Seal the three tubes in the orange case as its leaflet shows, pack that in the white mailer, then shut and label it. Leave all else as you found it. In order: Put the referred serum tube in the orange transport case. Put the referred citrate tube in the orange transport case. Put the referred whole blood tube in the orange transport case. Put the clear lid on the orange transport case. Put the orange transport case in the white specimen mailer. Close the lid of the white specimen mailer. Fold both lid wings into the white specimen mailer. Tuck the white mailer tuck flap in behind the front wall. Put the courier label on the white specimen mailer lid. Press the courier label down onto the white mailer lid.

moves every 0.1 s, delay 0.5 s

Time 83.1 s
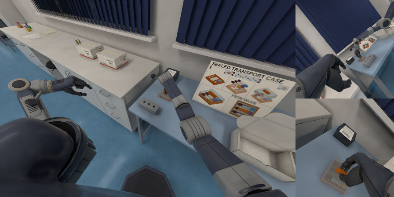C548 R540637390500600501555499583008t516534624i525557626m507557625r490543556l478542551e547591291 L415596352557578525429563469023t515480624i515427625m506457574r490459566l479461560e405610281 E520548

R504501498
R502502499
R501502498
R500503498
R500502499
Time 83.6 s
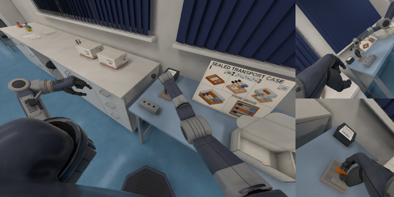C548 R541637390500600500555500583008t516534624i525557626m507557625r490543556l478542551e547591291 L415596352557578525429563469023t515480624i515427625m506457574r490459566l479461560e405610281 E520548

R501501498
R502501497
R501501497
R502500497
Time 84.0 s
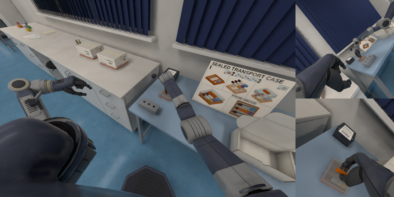C548 R541637391500600500555500583008t516534624i525557626m507557625r490543556l478542551e547591292 L415596352557578525429563469023t515480624i515427625m506457574r490459566l479461560e405610281 E520548

R502500496
R502501496
R502502498
R501503498
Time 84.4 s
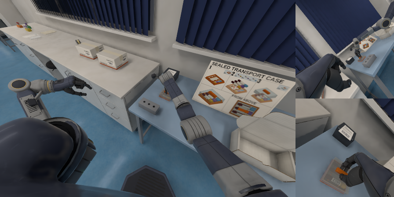C548 R541637390500600500555500583008t516534624i525557626m507557625r490543556l478542551e547591291 L415596352557578525429563469023t515480624i515427625m506457574r490459566l479461560e405610281 E520548

R501503497
R502503497
R503501497
R502502496
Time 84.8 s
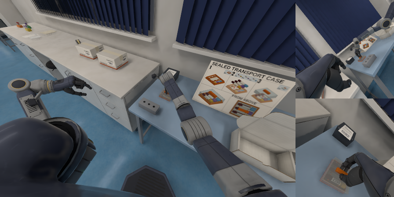C548 R541637390500600500555500583008t516534624i525557626m507557625r490543556l478542551e548592291 L415596352557578525429563469023t515480624i515427625m506457574r490459566l479461560e405610281 E520548

R502501496
R502500495
R502501495
hold
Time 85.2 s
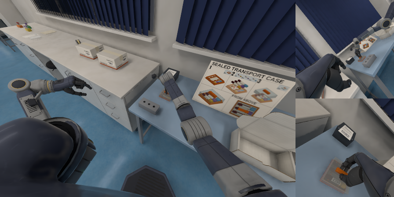C548 R541637390500600501555499583008t516534624i525557626m507557625r490543556l478542551e548592291 L415596352557578525429563469023t515480624i515427625m506457574r490459566l479461560e405610281 E520548

hold
R501502497
R501505497
R501507497
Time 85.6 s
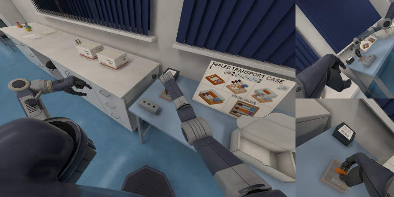C548 R542637389500600500556500583008t516534624i525557626m507557625r490543556l478542551e548593290 L415596352557578525429563469023t515480624i515427625m506457574r490459566l479461560e405610281 E520548

R501509497
R501510497
R501511497
R501511497
hold
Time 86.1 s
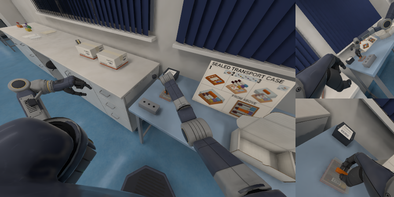C548 R542637389500600501555499583008t516534624i525557626m507557625r490543556l478542551e549594290 L415596352557578525429563469023t515480624i515427625m506457574r490459566l479461560e405610281 E520548

hold
hold
R501506497
R501499496
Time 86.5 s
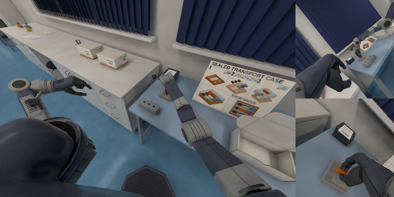C548 R542637390500600502555499583008t516534624i525556625m507557625r490543556l478542551e549594291 L415596352557578525429563469023t515480624i515427625m506457574r490459566l479461560e405610282 E520548

R498488495
R493476492500498500500
R479468485501494500500
R466470476500491500500
R460473473499490500500t504527489i496486494
R459474473500489500500
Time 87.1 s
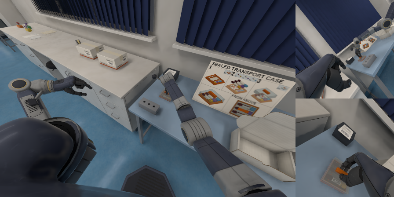C548 R542637389500600501556500583008t516534624i525557626m507557625r490543556l478542551e548593290 L415596352557578525429563469023t515480624i515427625m506457574r490459566l479461560e405610281 E520548

R459475473500489501500
R460475473499489501500
R460474473500489500500
R461474473500489500500
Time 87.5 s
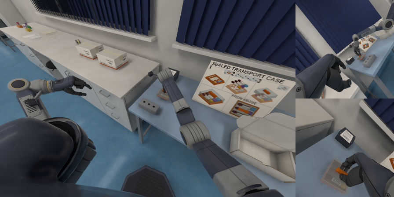C548 R533626383500600500549500587008t516534624i525557626m507557625r490543556l478542551e547597288 L415596352557578525429563469023t515480624i515427625m506457574r490459566l479461560e405610281 E520548

R468479478500491500500
R478485485500494500500
R489493491
hold
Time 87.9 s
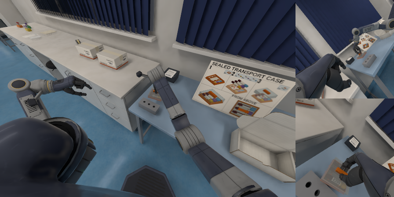C548 R515616372500600500534500594008t516534624i524557626m507557625r490543556l478542551e542600285 L415596352557578525429563469023t515480624i515427625m506457574r490459566l479461560e405610281 E520548

hold
hold
hold
B500499499
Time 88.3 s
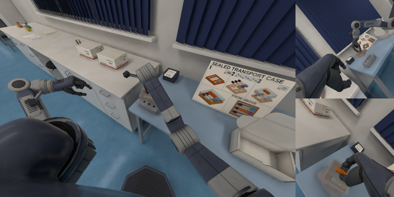C548 R502607363500600501522499598008t516534624i524557626m507557625r490543556l478542551e537599285 L415596352557578525429563469023t515480624i515427625m506457574r490459566l479461560e405610281 E520548

B499494496
B497485491
R503498498500500501500t502527489 B496475486
B494466480
